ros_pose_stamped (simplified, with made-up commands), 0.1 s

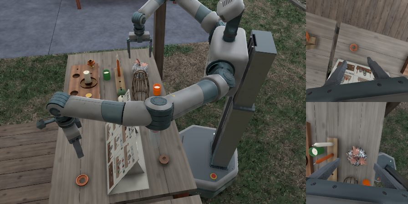R 557 -148 174, 0 0 -100, -95 -31 0, 128. L 628 670 228, -1 -1 -100, 72 -69 0, 76. Base. Camera 206 1177 1065, 13 -71 -70, -98 -20 2
right_pose: {position: {x: 0.5569, y: -0.1483, z: 0.1742}, orientation: {x: -0.810, y: 0.587, z: 0.002, w: 0.001}}
right_gripper: {position: 0.1275}
left_pose: {position: {x: 0.6279, y: 0.6702, z: 0.2275}, orientation: {x: 0.920, y: 0.391, z: -0.005, w: 0.002}}
left_gripper: {position: 0.0760}
base: {forward: 0.0000, left: 0.0000, turn_left: 0.000}

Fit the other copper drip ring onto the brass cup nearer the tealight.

right_pose: {position: {x: 0.5571, y: -0.1481, z: 0.1743}, orientation: {x: -0.810, y: 0.587, z: 0.002, w: 0.001}}
left_pose: {position: {x: 0.6307, y: 0.6884, z: 0.1583}, orientation: {x: 0.917, y: 0.400, z: -0.003, w: 0.000}}
